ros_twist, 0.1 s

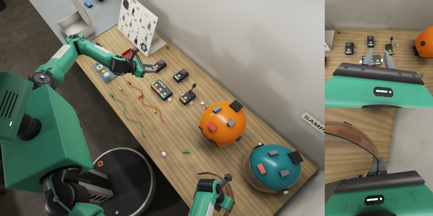R 572 -512 144, 27 -46 -85, 42 -73 53, 4. L 575 247 300, 76 0 -65, 0 -100 0, 33. Base. Camera 412 -460 1205, 10 45 -89, 89 -44 -12

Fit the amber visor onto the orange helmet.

right_twist: {linear: {x: -0.046, y: 0.028, z: 0.029}, angular: {x: 0.04, y: 0.03, z: -0.91}}
right_gripper: {position: 0.000}
left_twist: {linear: {x: 0.000, y: 0.000, z: 0.000}, angular: {x: 0.00, y: 0.00, z: 0.00}}
left_gripper: {position: 0.033}
cmd_vel: {linear: {x: 0.000, y: 0.000}, angular: {z: 0.00}}
